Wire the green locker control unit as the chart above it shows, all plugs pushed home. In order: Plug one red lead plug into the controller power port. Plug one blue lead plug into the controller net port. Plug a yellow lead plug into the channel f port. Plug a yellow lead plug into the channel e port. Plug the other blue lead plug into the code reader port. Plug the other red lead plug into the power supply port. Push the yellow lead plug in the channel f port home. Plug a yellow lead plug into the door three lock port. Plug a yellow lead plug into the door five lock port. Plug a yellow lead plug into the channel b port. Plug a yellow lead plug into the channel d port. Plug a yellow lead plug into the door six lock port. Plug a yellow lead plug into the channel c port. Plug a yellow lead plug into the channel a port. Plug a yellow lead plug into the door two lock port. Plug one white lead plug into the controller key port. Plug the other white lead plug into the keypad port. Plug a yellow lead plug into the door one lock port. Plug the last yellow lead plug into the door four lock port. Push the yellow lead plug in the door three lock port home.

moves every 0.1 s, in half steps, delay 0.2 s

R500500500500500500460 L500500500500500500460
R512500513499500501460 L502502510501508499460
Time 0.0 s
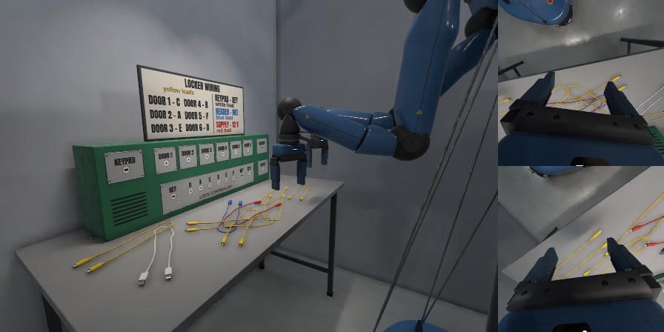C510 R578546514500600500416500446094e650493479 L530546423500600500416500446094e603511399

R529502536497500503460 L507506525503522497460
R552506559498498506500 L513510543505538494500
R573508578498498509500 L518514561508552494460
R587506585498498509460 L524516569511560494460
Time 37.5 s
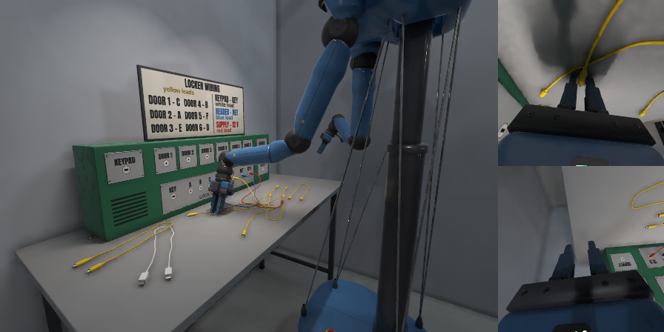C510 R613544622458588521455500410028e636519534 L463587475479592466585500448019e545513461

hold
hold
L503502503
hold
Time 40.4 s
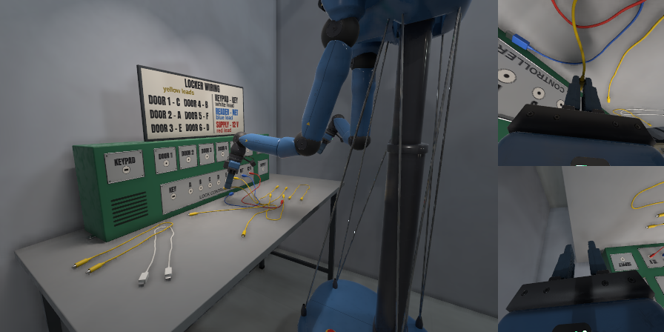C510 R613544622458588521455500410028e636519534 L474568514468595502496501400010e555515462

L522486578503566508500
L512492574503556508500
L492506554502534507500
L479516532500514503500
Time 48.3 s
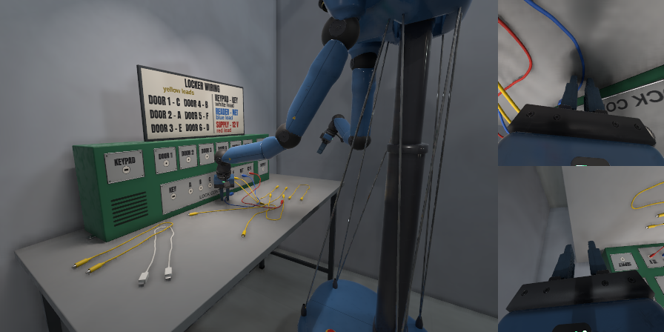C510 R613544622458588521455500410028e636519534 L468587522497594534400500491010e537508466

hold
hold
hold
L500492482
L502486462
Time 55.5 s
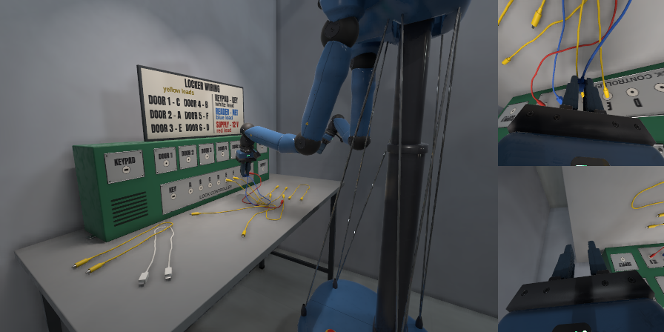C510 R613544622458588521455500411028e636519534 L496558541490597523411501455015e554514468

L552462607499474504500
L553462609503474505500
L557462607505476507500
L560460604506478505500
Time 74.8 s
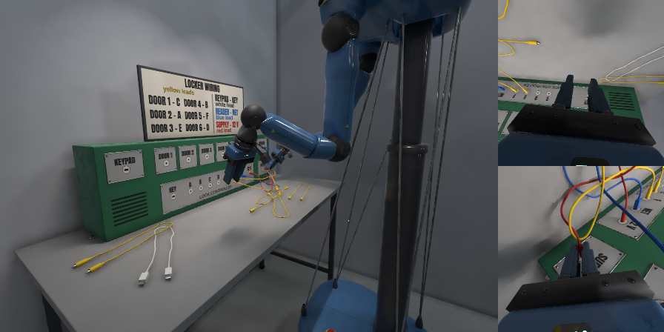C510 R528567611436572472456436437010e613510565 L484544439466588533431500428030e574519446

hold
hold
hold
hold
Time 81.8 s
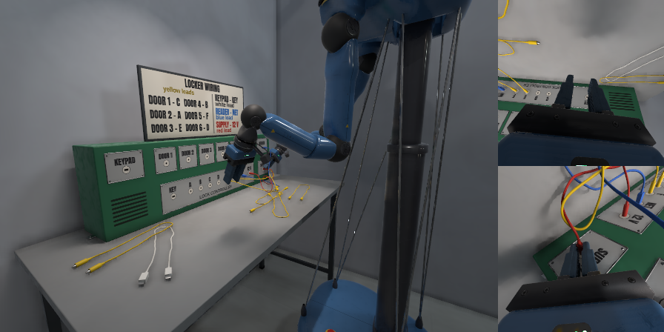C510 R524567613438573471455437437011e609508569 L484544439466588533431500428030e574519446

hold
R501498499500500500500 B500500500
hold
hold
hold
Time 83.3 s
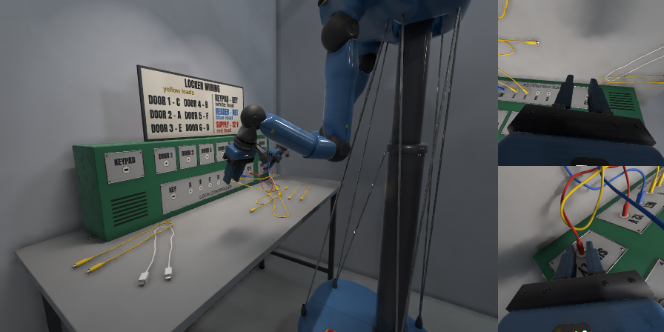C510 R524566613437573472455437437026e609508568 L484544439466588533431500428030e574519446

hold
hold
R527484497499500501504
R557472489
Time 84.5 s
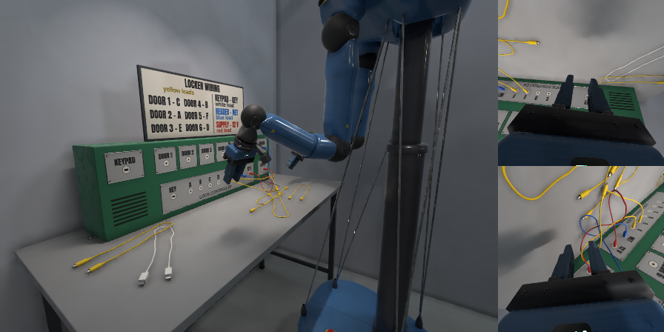C510 R563560590441575471454439435030e635519536 L484544439466588533431500428030e574519446

R437442423520490456500
R410454439525498463500
R389474453525504474500
R379492462525506484500
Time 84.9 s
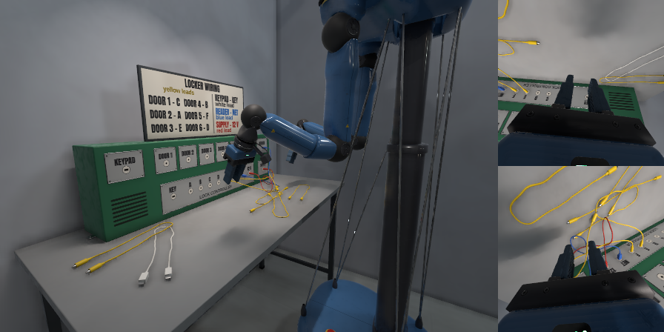C510 R551549573468593480443465425030e631519538 L484544438466588533431500428030e574519446

R375504464524504491500
R374510461522502496500
R377510455521500500500
R378510451521498503500
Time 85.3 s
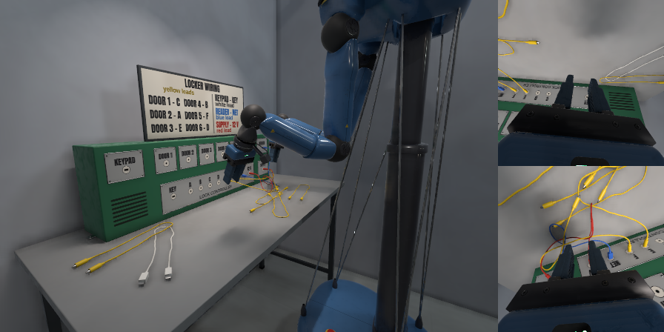C510 R524549564477597499439485423030e611515542 L484544439466588533431500428030e574519446

R380510442520496504500
R384510438520494507500
R395514444517492507500
R410520460513494506500
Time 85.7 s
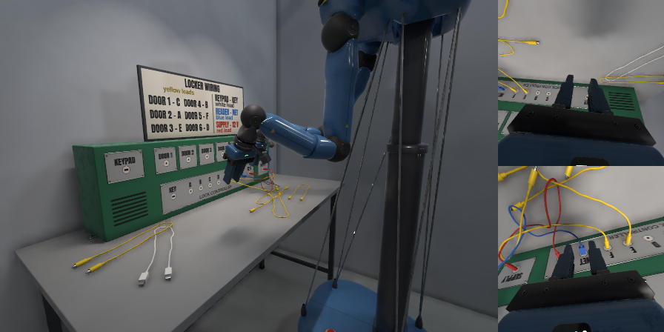C510 R501551554475596512440494420030e597510539 L484544439466588533431500428030e574519446

R437526487507496504500
R465528509
R485520514
R495508506
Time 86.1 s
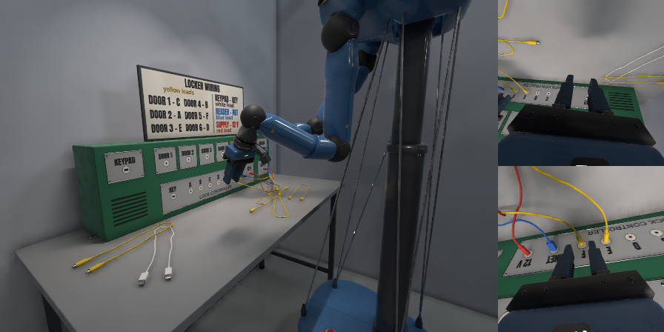C510 R484557548472594519443500418030e580500535 L483544438466588533431500428030e574519446

hold
R500500500
hold
hold
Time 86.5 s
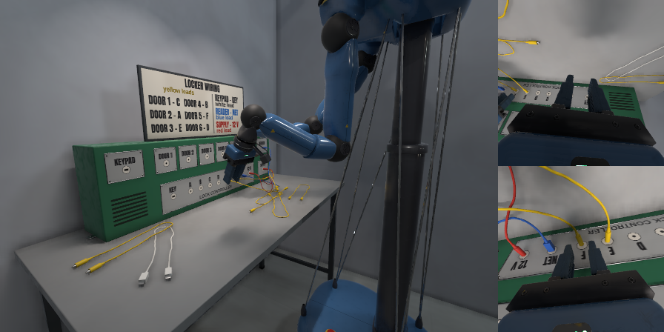C510 R483558549472594519443499418030e580499536 L484544439466588533431500428030e574519446

R497514503
R492526506
R492528506
R493522505
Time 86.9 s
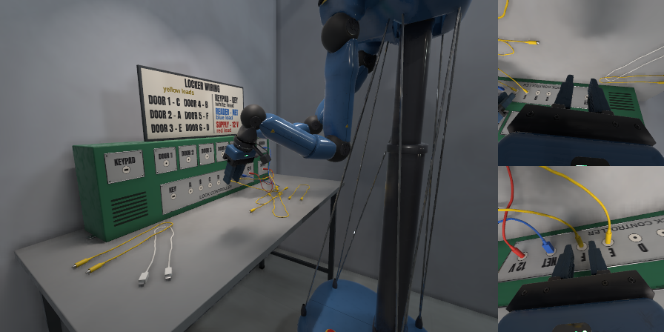C510 R482561549472594519443499418030e578498536 L484544439466588533431500428030e574519446

R496518504
R496514504
hold
hold
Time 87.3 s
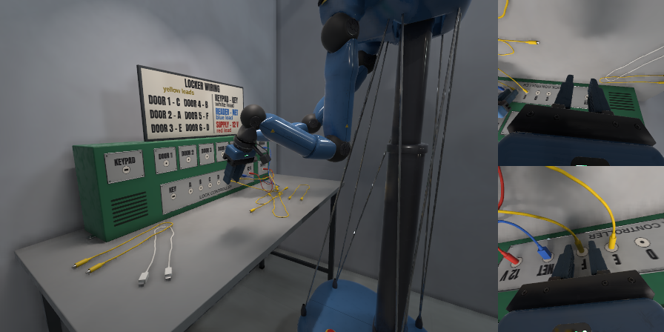C510 R481566550472594519443499418030e577497536 L483544439466588533431500428030e574519446

hold
R500500500501502499470
hold
hold
hold
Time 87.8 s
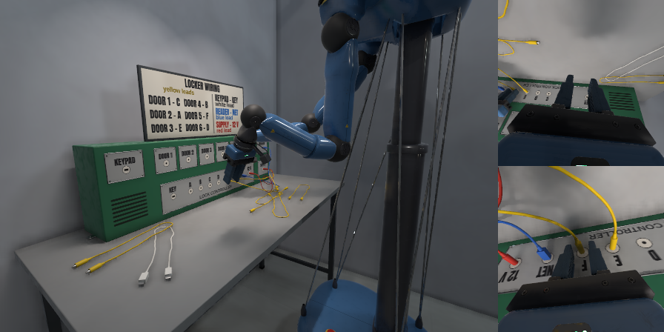C510 R481566550472594519443500418030e576496536 L484544439466588533431500428030e574519446

hold
hold
hold
hold
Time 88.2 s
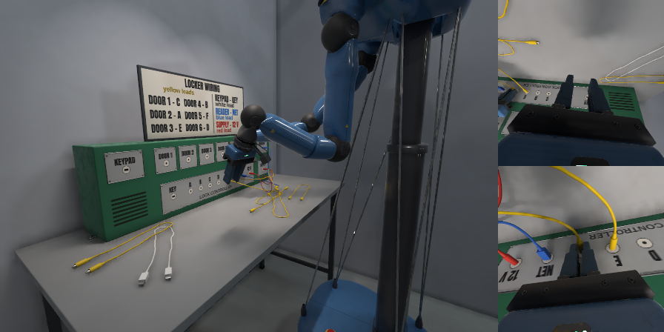C510 R481566550472594520443500418010e575496536 L484544439466588533431500428030e574519446

hold
R496498502
R492498506
R485498511
R481498512
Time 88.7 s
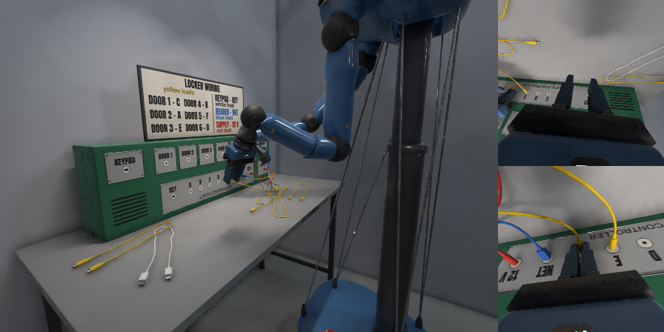C510 R481566550473594519443500418010e575495536 L484544438466588533431500428030e574519446

R482498511502500504500
R486498509
R495498503
R503498497502500504518
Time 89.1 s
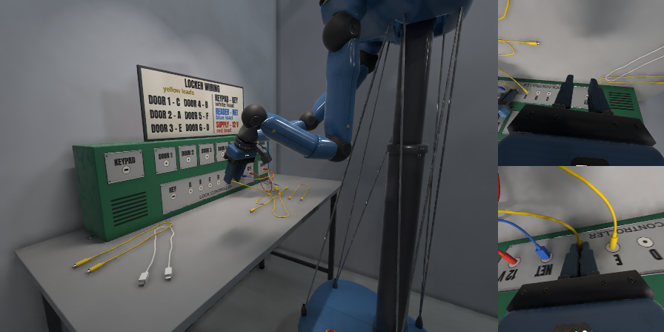C510 R480566551473594519443500418010e573494537 L484544438466588533431500428030e574519446

R505500497
hold
hold
R501498499
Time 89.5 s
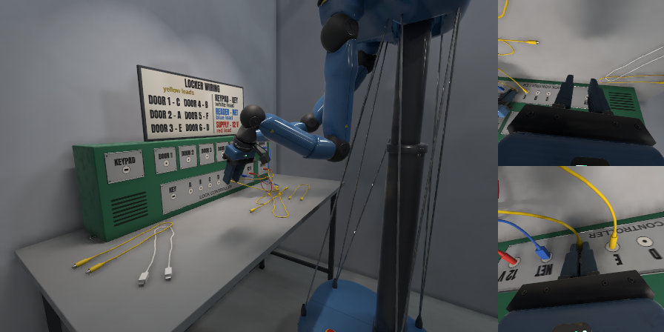C510 R480566551472594519443500418012e576496536 L483544439466588533431500428030e574519446

hold
hold
hold
hold
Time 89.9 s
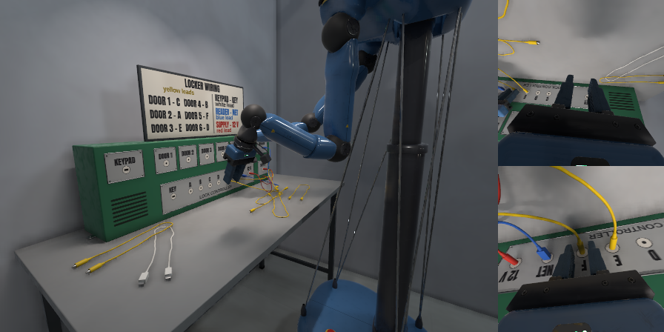C510 R481566550472594520443500418028e576496536 L484544438466588533431500428030e574519446

R507474495500500500493
R516450491501496499500
R532452494502480491500
R550468501503464484500
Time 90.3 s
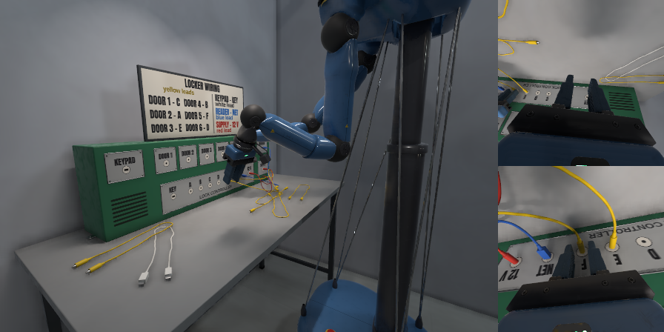C510 R481562550471594520443500418027e578498536 L483544439466588533431500428030e574519446

R557492511504450480500
R558512516504438480500
R556522518502434480500
R555522517502436480500
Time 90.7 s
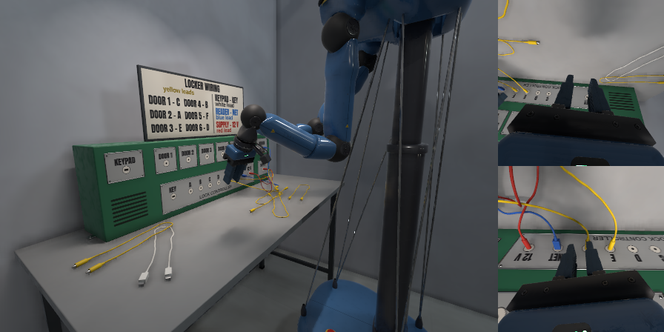C510 R490557550476596516465507406021e584503537 L484544438466588533431500428030e574519446

R553520512500436482500
R554518511498434485500
R554516508496434489500
R556516507495434490500
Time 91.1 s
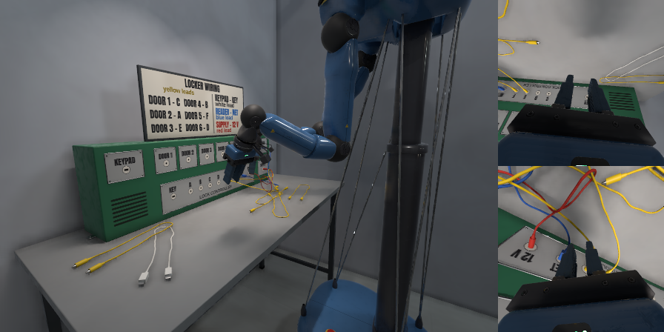C510 R502561554485599507516509402021e591507540 L484544439466588533431500428030e574519446

R554514505494432492500
R553514504493432493500
R554512502491434495500
R552512501491434498500
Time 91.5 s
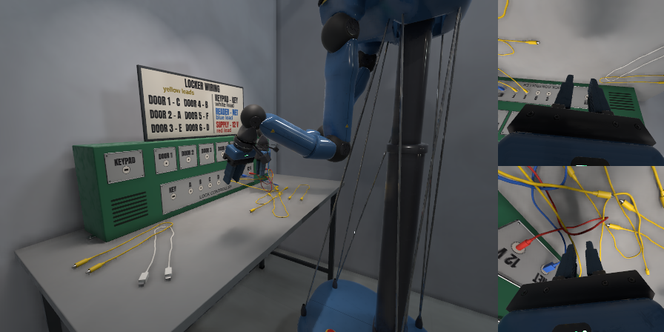C510 R515565555491600497563503422021e598510542 L484544439466588533431500428030e574519446

R551514500489434501500
R551514497487434502500
R546516496490440505500
R539520495490450505500
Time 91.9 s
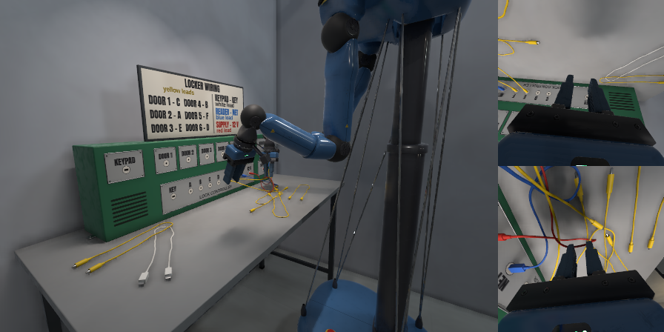C510 R528568556498599485595497469021e607514543 L484544439466588533431500428030e574519446

R527524497492464503500
R515526498496478502500
R508518499499490501500
R503508500
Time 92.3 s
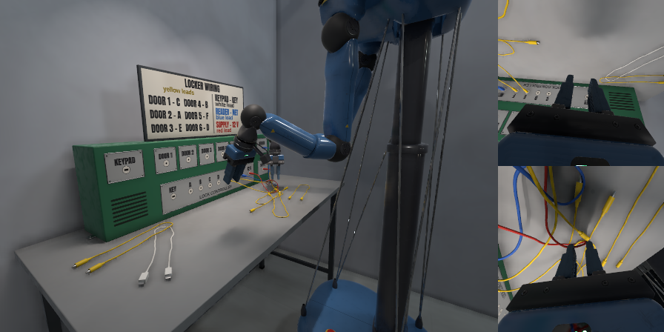C510 R535572555501598478600500501021e610515543 L484544439466588533431500428030e574519446

hold
hold
hold
R501506499500492500500
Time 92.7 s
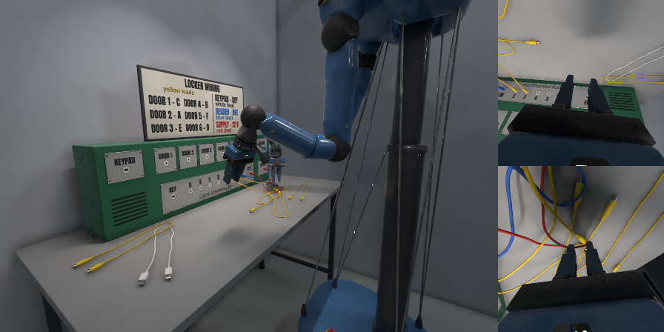C510 R536575555501597478600500505021e611515543 L484544439466588533431500428030e574519446

R501514496500482500500
R500520494500474500500
R500524494500472500500
R501530496500478500500
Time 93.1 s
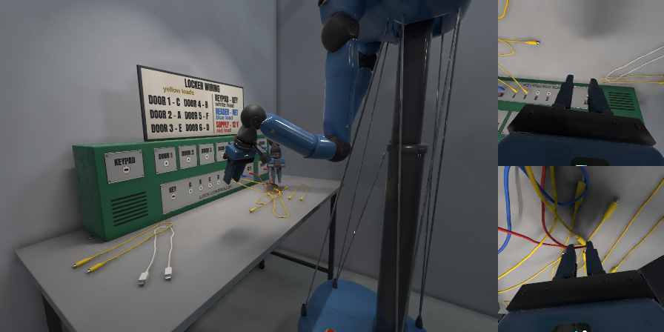C510 R536576554502597478599500512021e610515543 L484544439466588533431500428030e574519446

R501534496500486500500
R501530499500492500500
R500522500
R500510500
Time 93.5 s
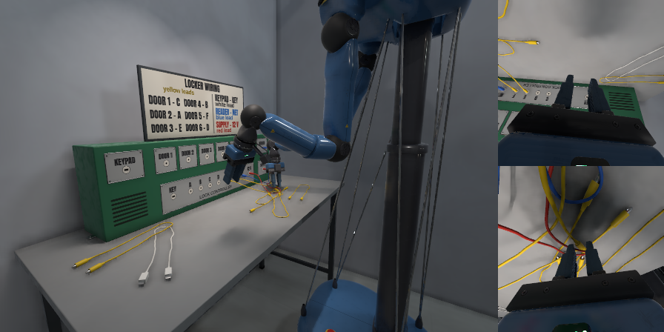C510 R536584553506597478596500529021e608514543 L484544439466588533431500428030e574519446

hold
R501502499500500500490
R501502499501500499490
R500502500501500499490
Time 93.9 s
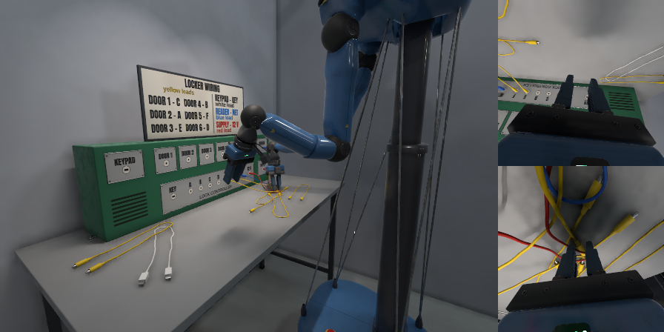C510 R536586553506597479596500530021e607514543 L484544439466588533431500428030e574519446

R500500500
hold
hold
hold
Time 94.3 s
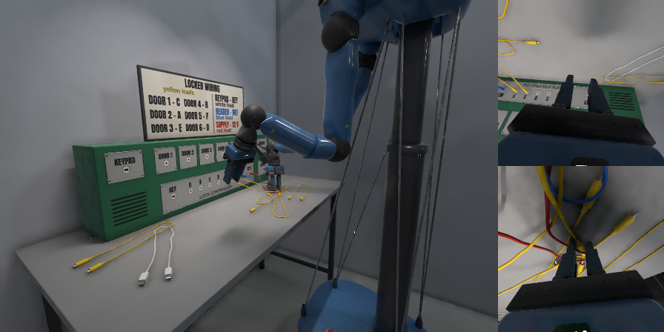C510 R536586553507598479596500530021e607514543 L484544439466588533431500428030e574519446

R500500500500500500494
R500502500500500500494
R501504501
R501506501500500500495
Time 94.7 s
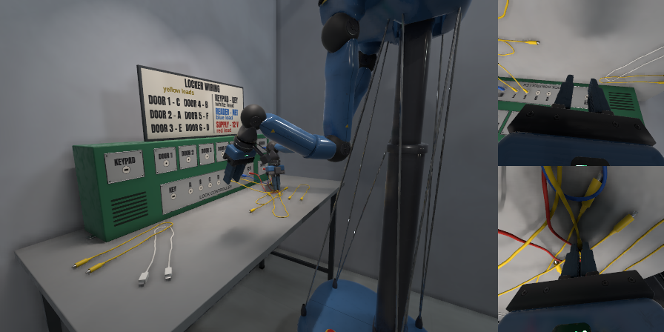C510 R536585553507598479596500530007e607514543 L484544438466588533431500428030e574519446

hold
hold
hold
hold
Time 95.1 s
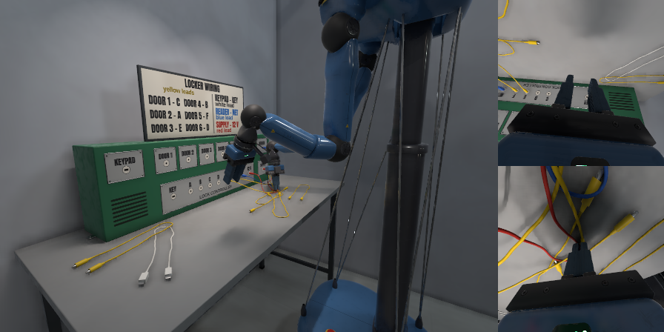C510 R536585553506598479595500530003e607514543 L484544438466588533431500428030e574519446

hold
R500500500
hold
hold
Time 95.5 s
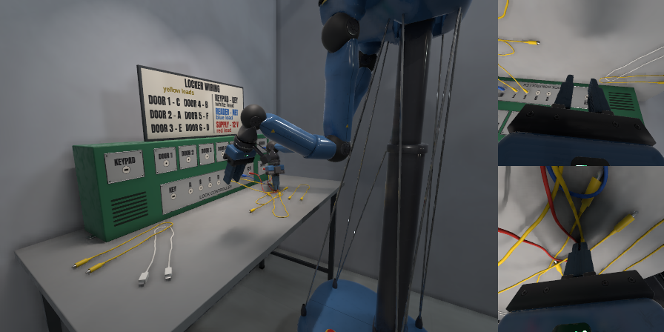C510 R536585553507598479595500530003e607514543 L484544438466588533431500428030e574519446

hold
hold
R500500500500500500523
hold
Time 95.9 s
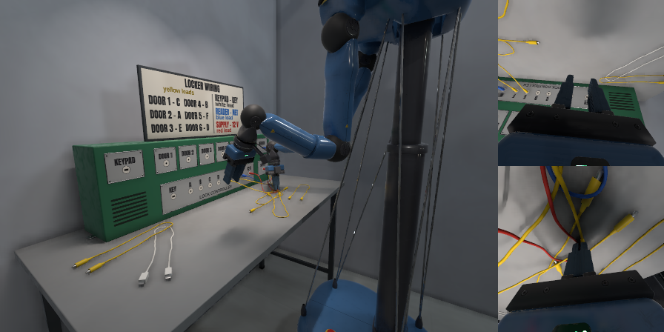C510 R536585553507598479596500530003e607514543 L484544439466588533431500428030e574519446

hold
hold
hold
hold
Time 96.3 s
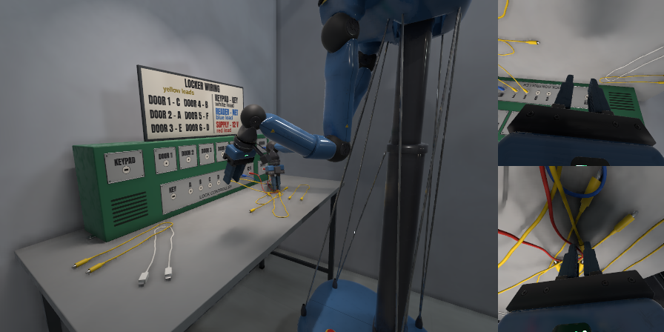C510 R536585553507597479596500530026e607514543 L484544439466588533431500428030e574519446

hold
hold
R496476502499502501503 L502510513502490491500
R493446502500502503500 L505522528503478481500
